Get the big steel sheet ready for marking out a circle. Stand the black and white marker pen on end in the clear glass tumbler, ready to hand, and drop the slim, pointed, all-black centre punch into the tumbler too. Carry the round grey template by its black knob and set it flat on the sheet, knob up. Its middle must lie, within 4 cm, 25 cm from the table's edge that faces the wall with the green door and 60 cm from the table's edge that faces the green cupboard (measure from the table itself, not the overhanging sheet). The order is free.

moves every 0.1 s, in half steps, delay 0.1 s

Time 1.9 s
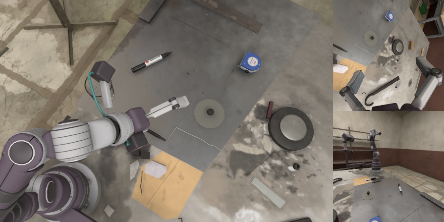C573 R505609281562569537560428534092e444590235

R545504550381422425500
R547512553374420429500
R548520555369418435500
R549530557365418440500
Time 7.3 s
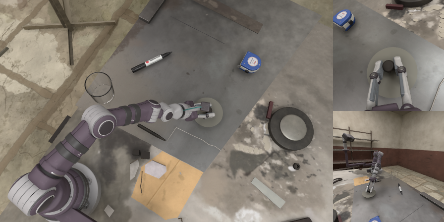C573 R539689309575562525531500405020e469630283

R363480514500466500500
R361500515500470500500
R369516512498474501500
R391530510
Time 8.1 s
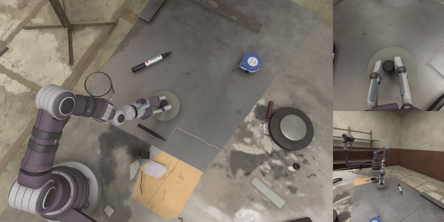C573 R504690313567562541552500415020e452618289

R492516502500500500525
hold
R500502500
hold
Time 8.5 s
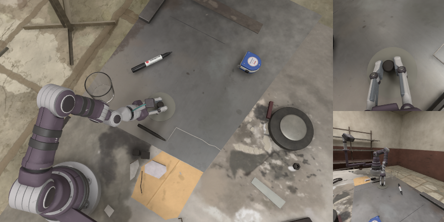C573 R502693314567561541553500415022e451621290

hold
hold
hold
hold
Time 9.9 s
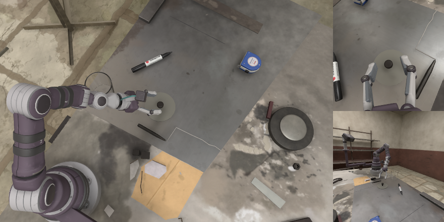C573 R497679310573566516522500402045e444609286

R452478471500580512500
R451484469501578513500
R453490470502572511500
R456496471504564510500
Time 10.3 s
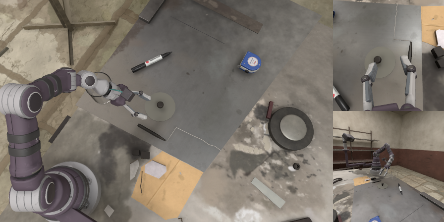C573 R490675305569571485479500402045e440609286

R463510471502550508500
R474522474501536506500
R486522481
hold
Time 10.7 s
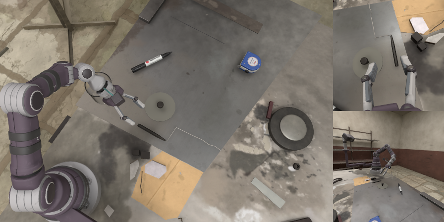C573 R484677301560574469454500411045e440610287

R497506495
R499502498500502500500
hold
hold
R509526492
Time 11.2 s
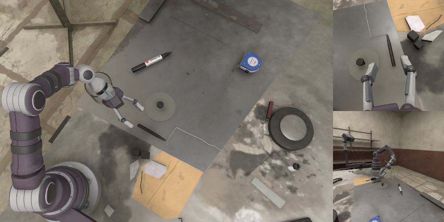C573 R484678300559574467451500413045e440611287

R519552486500500500488
R526572482
R528574480500500500485
R523566484
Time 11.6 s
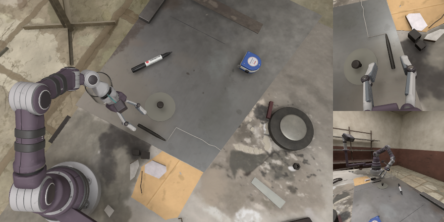C573 R486684298559574467451500413045e442615289

R518552487
R512532493
R505516497
R502506499
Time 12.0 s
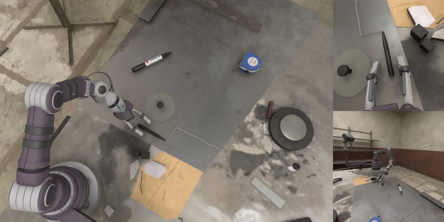C573 R489693296559574467451500413030e445621291

R500502500500500500469
hold
hold
hold
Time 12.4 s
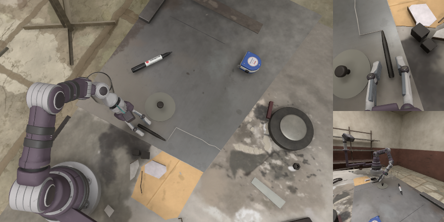C573 R489694296559574467451500413026e445621292

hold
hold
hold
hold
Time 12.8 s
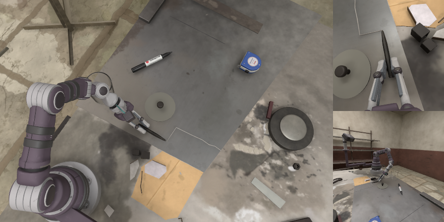C573 R489694296559574467451500413009e445621292

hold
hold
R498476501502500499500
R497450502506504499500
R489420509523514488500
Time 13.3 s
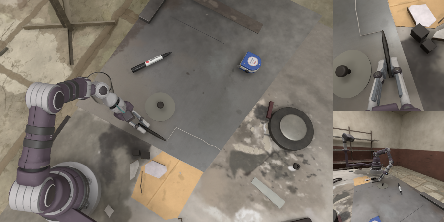C573 R489693296559574467451500413009e445621291

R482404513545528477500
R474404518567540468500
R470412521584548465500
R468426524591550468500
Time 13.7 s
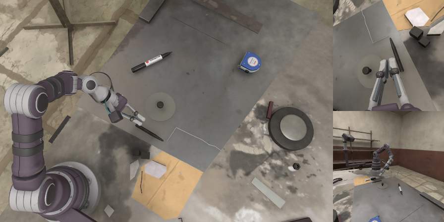C573 R486678298564574477441528424000e443609286

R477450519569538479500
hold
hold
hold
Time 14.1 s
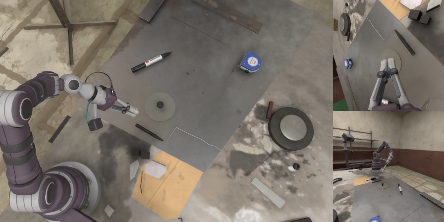C573 R483670301569571489433557452000e440602280

hold
hold
R497516495489496502515
R495530491477488505533
R494534490455476514500
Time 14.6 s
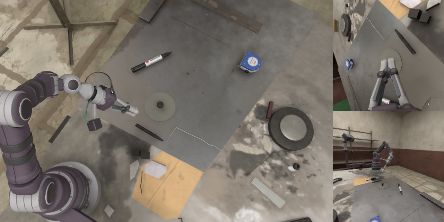C573 R483671301569571489433557452000e440602280

R496528490435466521540
R497520495430462527534
R498516497431462529527
R498514497442466528500
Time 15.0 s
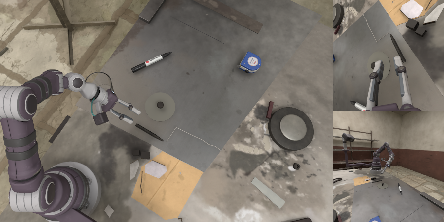C573 R482676300565573478438534429026e440606284

R498514497454472524500
R499510498471482518500
R500506500485490509500
R500502500
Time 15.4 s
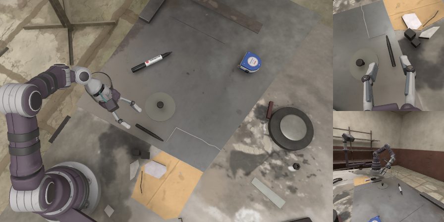C573 R482678299559574468449503414044e439610287

hold
hold
R510526496
R520552490500500500490
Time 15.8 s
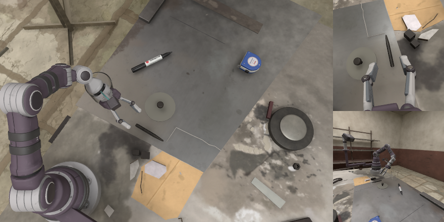C573 R482678299558574467450500413044e440610287

R527572486
R528576485500500500487
R525566487
R517552490
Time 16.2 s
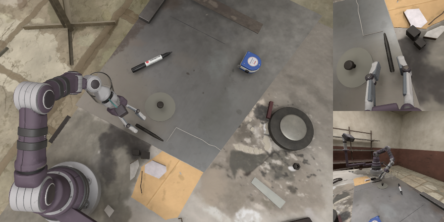C573 R486689297558574466450500413031e442616290

R510532494
hold
R502506499
R502502499500500500469
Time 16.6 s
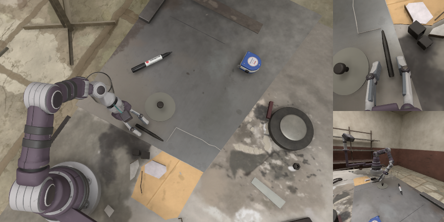C573 R488694296558574467450500413031e444621291

hold
hold
hold
hold
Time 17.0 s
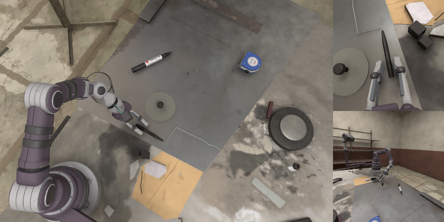C573 R488694296558574467450500413015e445621292

hold
hold
hold
hold
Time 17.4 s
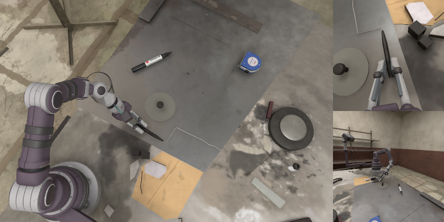C573 R488694296558574467450500413009e445621292

hold
R498476501502500499500
R495450503507504496500
R489420509523514488500
R482404513544528475500
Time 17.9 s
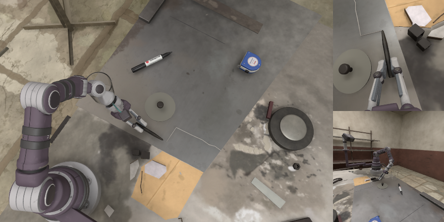C573 R487690296558574468449502414009e444618291

R478404518567540468500
R473412521583550463500
R468424524595554467500
R465432526601554473500
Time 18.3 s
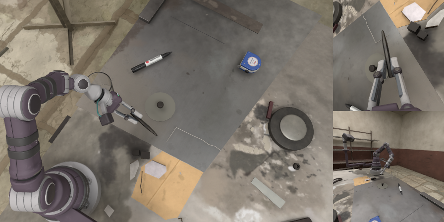C573 R484675299566573481436540434009e441606284

R461436531605554480500
R459440532608552488500
R455444534609550498500
R452448537609548506500
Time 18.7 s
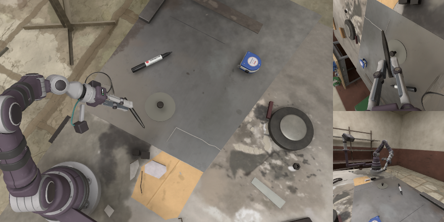C573 R477665304572570502431571488009e438599276

R450452538608548516500
R449456539608546523500
R447458540604544532500
R445460541600540537500
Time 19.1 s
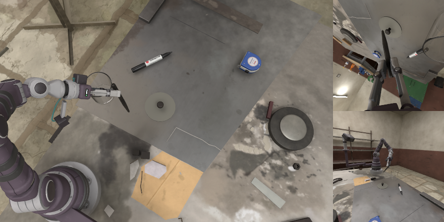C573 R470657310570566525431556546009e436594269

R442462543588536540500
R440466544572530538500
R441476541551520530500
R446488538533512520500
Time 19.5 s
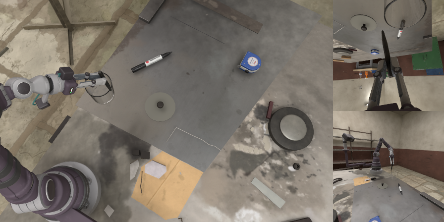C573 R461651317564564543437513576009e435592264

R462496526518506510500
hold
hold
R497500502501500502500
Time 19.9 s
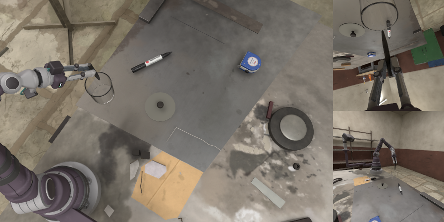C573 R455650321562563547439500579009e433593266

hold
hold
R498522501502500496500
R496548500505500492500
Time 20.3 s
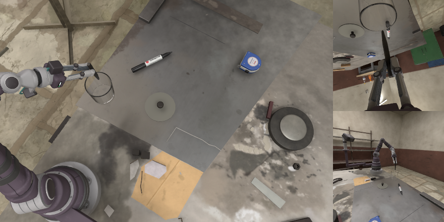C573 R454650321562563548439500579009e433593266

R494576499507500489500
R494592499508500490500
R496592498506500491500
R497586499
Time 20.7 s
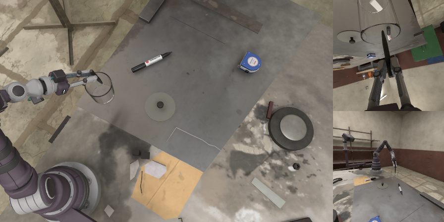C573 R454662322565557549440500580009e430598274

R497570499
R497554499
R499534498
R500516500501500502522
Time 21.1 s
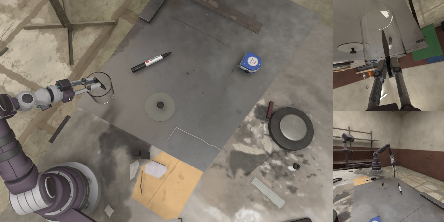C573 R453673321566556550440500580009e426607282

R500506500
R500502500500500500500
hold
hold
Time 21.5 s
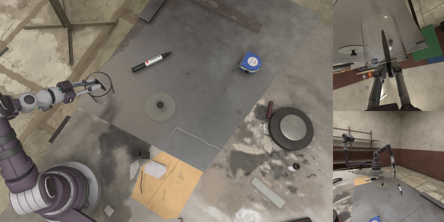C573 R453674321566556550440500580009e425608283

hold
hold
hold
hold
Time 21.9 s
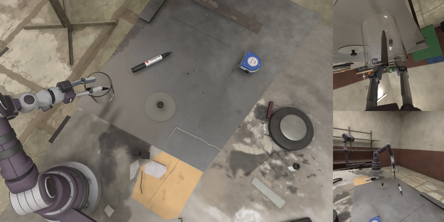C573 R453674321566556550439500580028e425608283

hold
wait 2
R498468497
R495436496494498499500
R497402499475490490500
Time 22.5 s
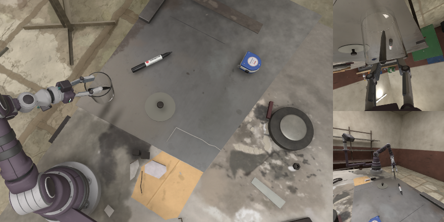C573 R453672321566556550440500580031e425608282

R505388504450480479500
R523400519427466472500
R541424536412454467503
R555452548404440465500
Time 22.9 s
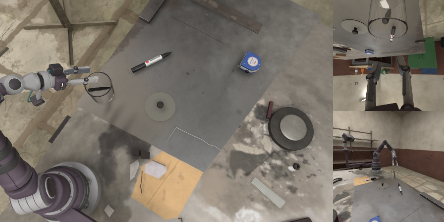C573 R455656322567562542432527568031e430598273

R562474556404428465505
R566488558406418466500
R566500558410410464504
R562508556414406464500
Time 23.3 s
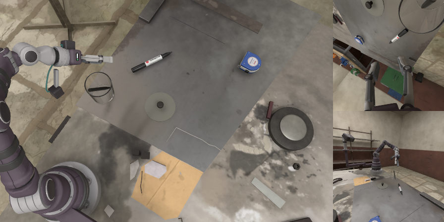C573 R464652331564570532424563515037e433599276

R560514552416402463504
R556522550419400460500
R552530546421398459500
R547538542423398458500
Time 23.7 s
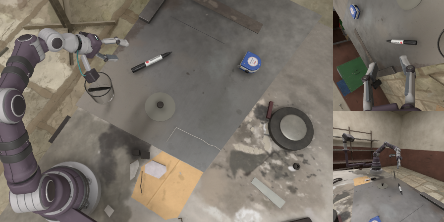C573 R474654339561573532448567447043e436604281

R539544537422398457504
R535552530423400456500
R529560524426402456500
R523570519433410459500
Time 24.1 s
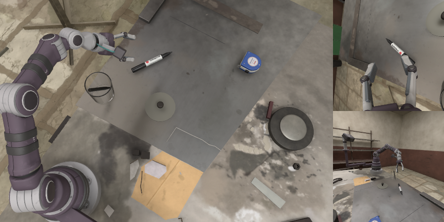C573 R481661345559573533502540408047e438610287

R517576516440422464500
R511578510455442473500
R506572506470462481500
R504552502
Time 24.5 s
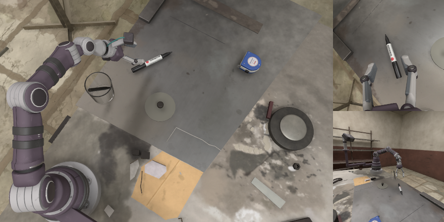C573 R484673347559573534545506411047e438618291

R503528501492490495500
hold
hold
hold
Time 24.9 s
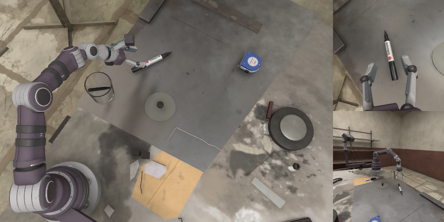C573 R484678347559573534550500414047e438622292

hold
R509526506
R518552515500500500494
R527572517
R528576518500502500492
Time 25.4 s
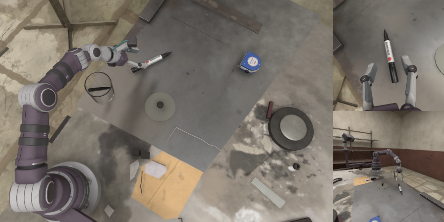C573 R486682349559573534550500414047e440625293

R523566514
R519554512
R511534507
hold
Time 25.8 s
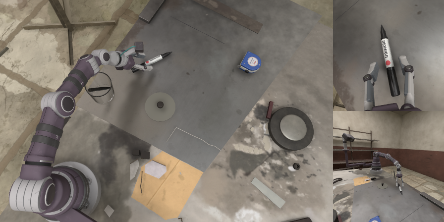C573 R489693351559573534549500413039e445638294

hold
R500502500500500500460
hold
R500500500
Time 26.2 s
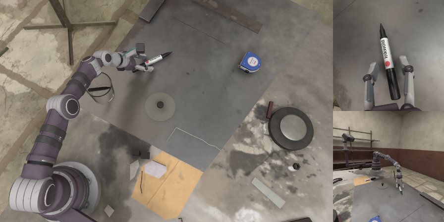C573 R490694351559573534550500413039e447642293

hold
hold
hold
hold
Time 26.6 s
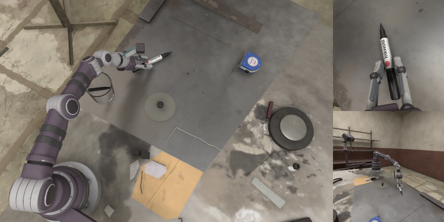C573 R490694351559573534550500413016e447642293

hold
hold
hold
hold
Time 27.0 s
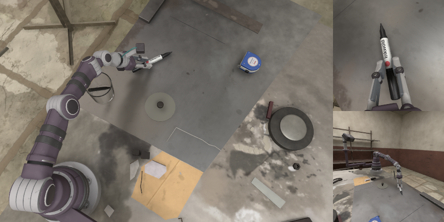C573 R490694351559573534550500413014e447642293

hold
R499476498
R498452497504504502500
R492422491519522512500
R483404484537542522500
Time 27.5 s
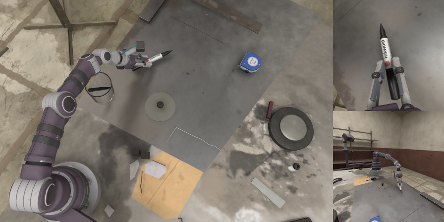C573 R490690351559573534549501413014e446638294

R478402476555564532500
R473410472567578541500
R472422470575588545500
R469430469579592548500e501422464
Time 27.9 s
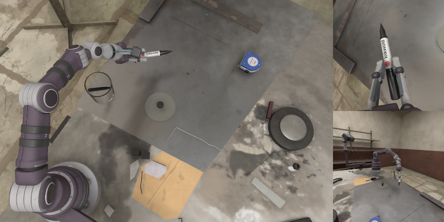C573 R486675347558573536514535407014e442621292

R467436466580592550500
R465438465578592551500
R463442462578592551500
R461444460579592552500
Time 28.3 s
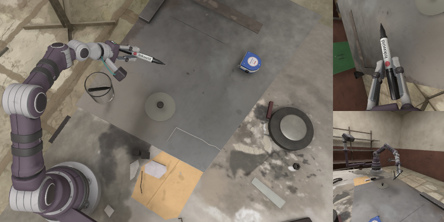C573 R481664342558572539460567437014e442609286

R462446458580592554500
R460448459578592555500
R459450457578592555500
R458452455578592555500
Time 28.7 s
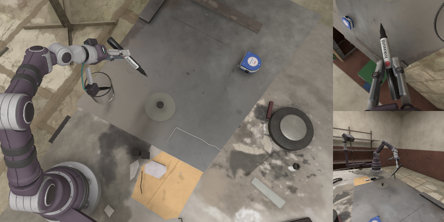C573 R474656336557571541423564498014e442600278

R457454453577590556500
R455456453574586555500
R452458449565576549500
R449462447554564542500
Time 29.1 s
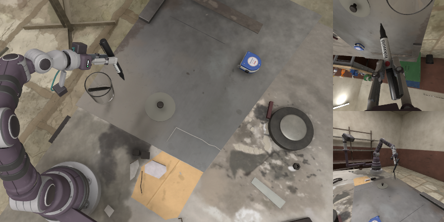C573 R467648328557570543423528557014e440594270

R450472446539546530500
R453484451526530519500
R469494465513516510500
hold
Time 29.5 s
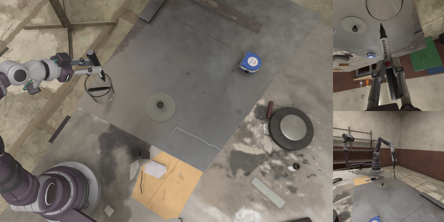C573 R459644320557569545437502577014e438591261

hold
hold
hold
R495524496502500499500
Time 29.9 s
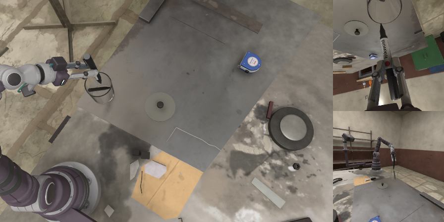C573 R458644319557569544438500579014e437590260

R493550493504500495500
R491582489506500491500
R492598491506500491500
R493602493506500494500
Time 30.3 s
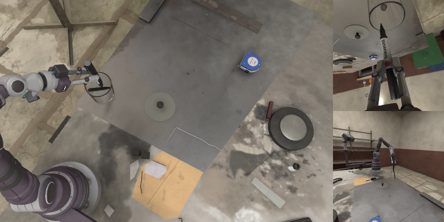C573 R457652318559566546439500579014e437591263

R495592496
R498576497
R499558498
R499536498
